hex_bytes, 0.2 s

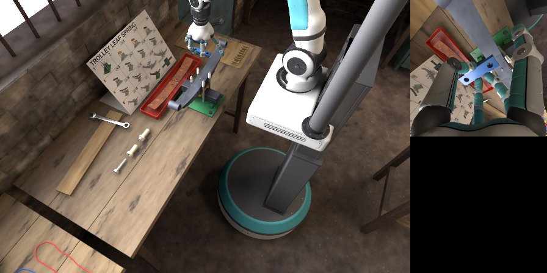R -20 843 980, 0 100 1, -47 0 -88, 22, tips 0 -20 146, 89 -29 145, 12 14 145, -10 15 145, -92 -30 144. Base. Camera 1923, 0 85 53, 100 0 0

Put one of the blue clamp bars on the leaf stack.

9489BF88A800800800F4F800800800800800800800800800800800800800800800800800800
